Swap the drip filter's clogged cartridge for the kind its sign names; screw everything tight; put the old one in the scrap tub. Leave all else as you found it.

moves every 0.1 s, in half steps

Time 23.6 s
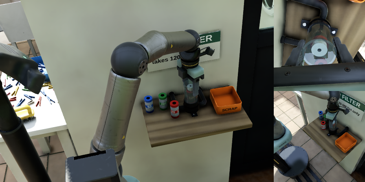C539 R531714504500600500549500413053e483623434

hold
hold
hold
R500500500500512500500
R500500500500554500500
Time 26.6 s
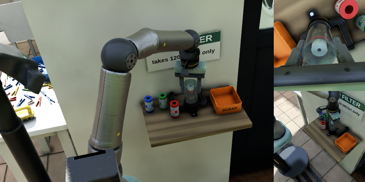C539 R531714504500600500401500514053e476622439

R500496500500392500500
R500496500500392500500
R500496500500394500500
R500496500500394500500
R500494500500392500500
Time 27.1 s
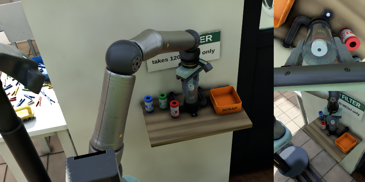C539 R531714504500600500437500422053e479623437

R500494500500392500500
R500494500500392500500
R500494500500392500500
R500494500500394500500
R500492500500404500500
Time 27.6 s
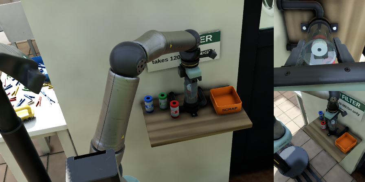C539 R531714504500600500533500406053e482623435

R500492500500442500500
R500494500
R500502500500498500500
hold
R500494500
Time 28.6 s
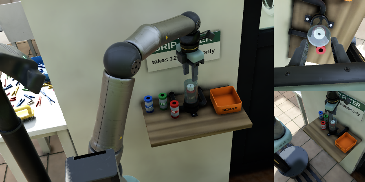C539 R531694503500600501547500412043e479621431

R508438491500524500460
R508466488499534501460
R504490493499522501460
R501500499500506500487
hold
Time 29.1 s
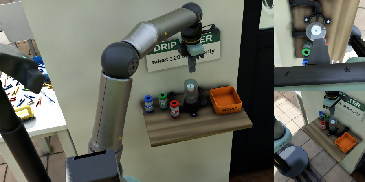C539 R533688502500600500531500405000e477620430

R500500500500500500540
R499508501500512500540
R495520506500528500540
R495528509500534500540
R495530509500536500540
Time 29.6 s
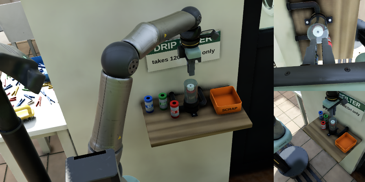C539 R532693503500600500511500401024e477621431

R495536506500530500540
R497546503500518500540
R499560501500508500531
R499570501
R500564500
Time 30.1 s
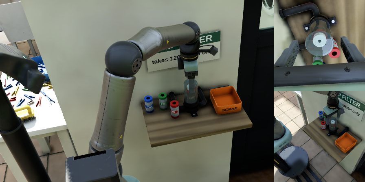C539 R531708504500600500498500400080e480622434

R500554500
R500534500
hold
hold
hold
R500500500500500500460
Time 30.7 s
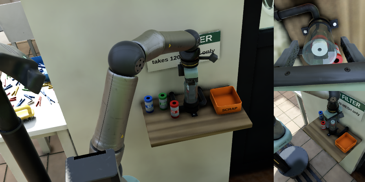C539 R531714504500600500499500400080e481623435

R500500500500500500460
R500500500500500500460
R500500500500500500490
R500500500500500500490
R500498500500480500490
R500496500500452500500
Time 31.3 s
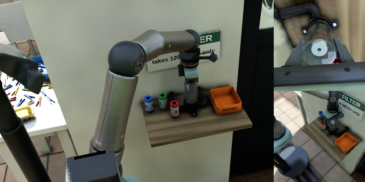C539 R531714504500600500504500400053e481623435

R500496500500434500500
R497494500500426500500
R499494499500442500500
hold
hold
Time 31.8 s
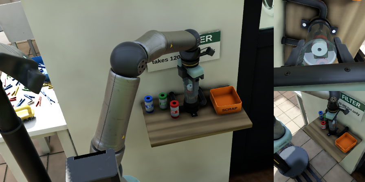C539 R531714504499600500546500411053e483623434

R500494500501492499512
hold
R500500500500500500500
R500502500499534501500
R500502500499582501500
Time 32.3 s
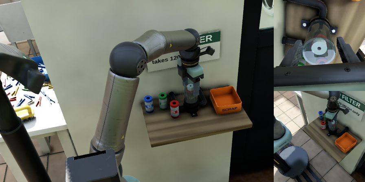C539 R531713504500600500539500408065e482623434

R499502501500610500500
R500502500500616500500
R500502500500616500500
R500502500500614500500
R500500500500616500500
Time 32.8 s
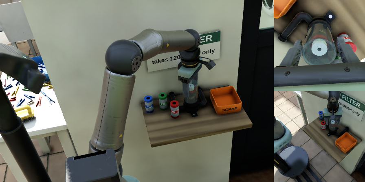C539 R531714504500600500437500423065e479623437

R500500500500616500500
R500502500500596500500
R500502500499570501460
R500500500499542501460
R500500500500516500460
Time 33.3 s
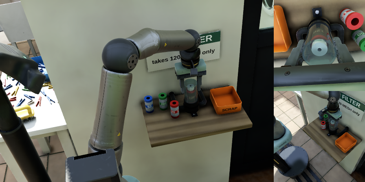C539 R531714504499600500400499491053e477623439

R500500500500502500490
R500500500500498500490
R500500500500468500490e508500491
R500498500500424500500
R500498500500402500500
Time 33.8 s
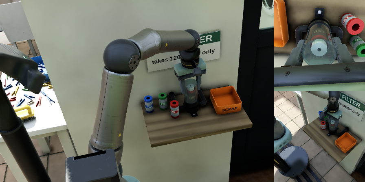C539 R531714504500600500407500464053e478623438

R500498500500398500500
R500498500500396500500
R500498500501396499500
R500498500501398499500
R500496500500396500500
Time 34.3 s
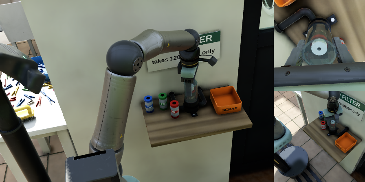C539 R531713504500600500478500402053e480623436

R500498500500396500500
R500498500501398501500
R500498500500428500500
R500500500500472500500
hold
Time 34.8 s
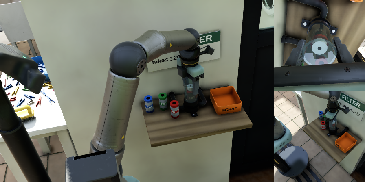C539 R531713504500600500548500413053e482623434

R500500500500500500500
R500498500
R500478500
R500450500
R500426500
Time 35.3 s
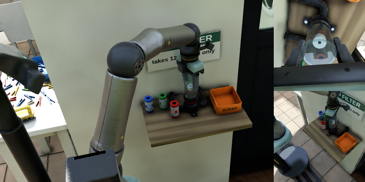C539 R531705504500600500548500413053e481622433

R500416500
R503422497500508500500
R505432494500518500500
R511452485499540501500
R519476477499564501500
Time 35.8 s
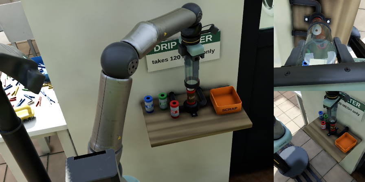C539 R533688501500600500527500404053e477620431

R523492469500582500500
R527498465500596500500
R528500463500602500500
R528502463500602500500
R527500462499602499500
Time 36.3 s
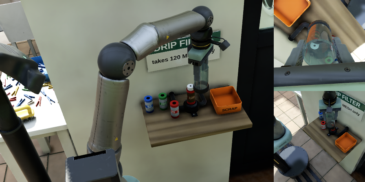C539 R540687491500600501438500421053e476620429

R528500463499602501500
R525504466499598501500e505500491
R523508469500586500500
R517530475500564500500
R509558487500538500500
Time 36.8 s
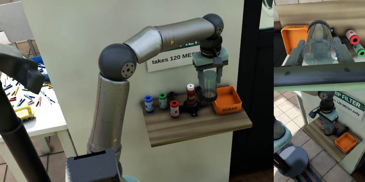C539 R546693483499600500401499487053e476619428

R505584494499518499500
R501598499
R500600500
R500590500
R499568501
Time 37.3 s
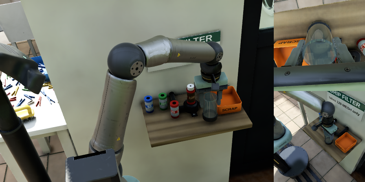C539 R547718483500600500400500491053e481622431

R499544501
R500522500
hold
hold
R500504500500500500513
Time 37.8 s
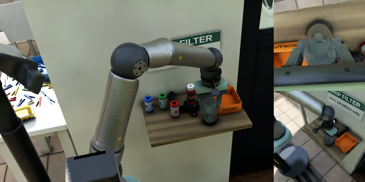C539 R547722483500600500400500491058e483623433

hold
hold
hold
R500490500
R500464500
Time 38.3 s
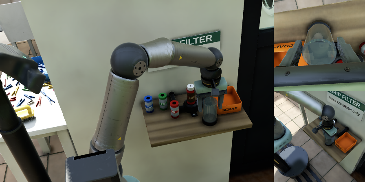C539 R547721483499600500400499491066e483623433

R500440500500502500500
R499426501500504500500
R497428506500514500480
R489448515500538500500
R483472522500562500500
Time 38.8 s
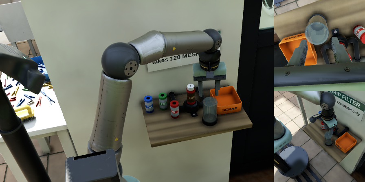C539 R545704485500600500401500513046e478620430

R479488529500582500500
R475496534499594501500
R473502535499598501500
R475502536500598500500
R473500535500598500500
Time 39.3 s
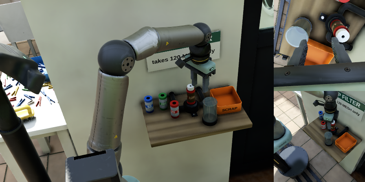C539 R539703494500600500441500580046e475621434

R473500535500600500500e495502512
R473500535500600500500
R476506532500592500500
R480520528500572500500
R487530518500550500500
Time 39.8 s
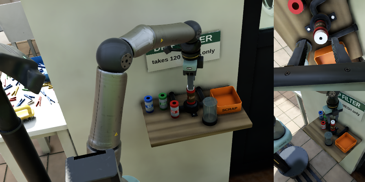C539 R532706503500600500527500596046e473621438

R493532507500524500500
R499526501
R500514500
hold
hold
R500500500500500500460
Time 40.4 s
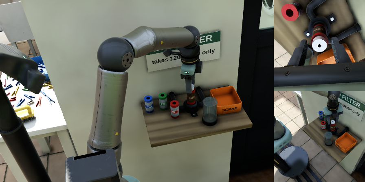C539 R531710504500600500533500595046e474622440

R500500500500500500460
R500500500500500500460
R500500500500500500490
R500500500500498500490
R500500500500466500490
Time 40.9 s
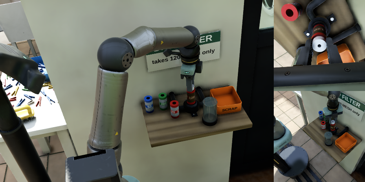C539 R531710504500600500532500595025e474622440

R500500500500418500500
R500500500501392501500
R500500500501386501500
R500500500500384500500
R500500500501384501500
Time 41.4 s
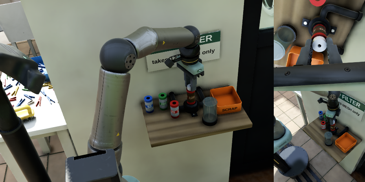C539 R531710504500600500441500581025e476622439

R500500500501384501500
R500500500501384501500e515500487
R500500500501386501500
R500500500501386501500
R499500501501386501500
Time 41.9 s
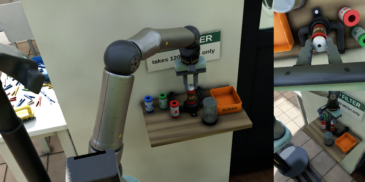C539 R531710503500600500401500484025e479622436

R499500501501384501500
R499500501500384500500
R499500501500386500500
R499500501500386500500
R499500501500384500500
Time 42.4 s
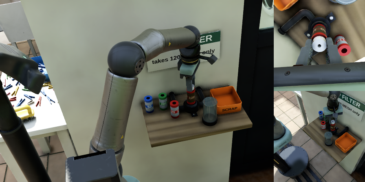C539 R531710504500600500470500405025e481622434

R499500501500384500500e518502487
R497500500500386500500
R499500499500420500500
R499500499500468500500
R499500499500494500500
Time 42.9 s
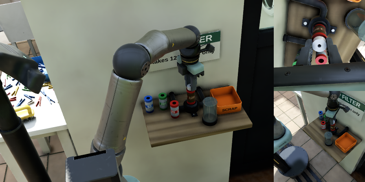C539 R531710504500600500548500412025e485623431

hold
R499500499500500500511
hold
R500500500500502500500
R500500500500534500500
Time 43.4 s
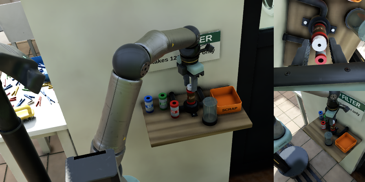C539 R531710504500600500549500413036e485623431

R500500500500580500500
R500500500500604500500
R501500501500608500500
R500500500500608500500
R500500500500610500500
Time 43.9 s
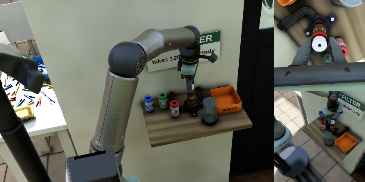C539 R531710504500600500460500408036e481622434

R500500500499610501500
R500498500499608501500
R500500500500608500500
R500500500500608500500
R500500500500608500500
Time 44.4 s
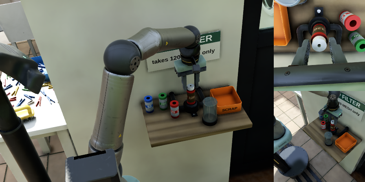C539 R531710504500600500401500489036e478622436

R500500500500610500500e496500504
R500500500499610501500
R501500499499608501500
R500500500500608500500
R500500500500610500500
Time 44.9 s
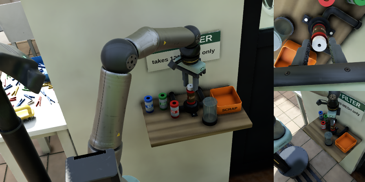C539 R531710504500600500441500580036e476622438

R500502500500610500500
R500502500500608500500
R500500500500590500500
R499500501499568501463
R500500500499542501500
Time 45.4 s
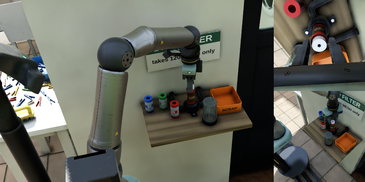C539 R531710504499600500526500596026e474622440

R500500500500516500500
hold
R500500500500498500500
R500500500500464500500
R500500500500418500500
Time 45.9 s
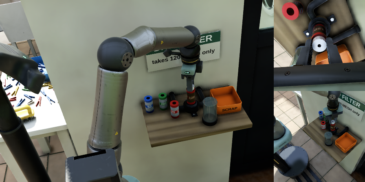C539 R531710504499600500522500597025e474622440

R500500500501392499500
R500500500501386499500e514500485
R500500500500384500500
R500500500500384500500
R500500500500386500500
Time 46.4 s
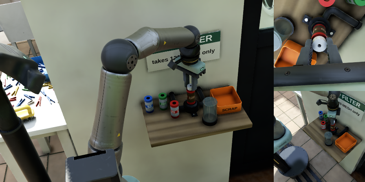C539 R531710504500600500425500566025e477622438

R500500500500386500500
R500500500501384501500
R500500500501384501500
R500500500500386500500
R500500500500386500500
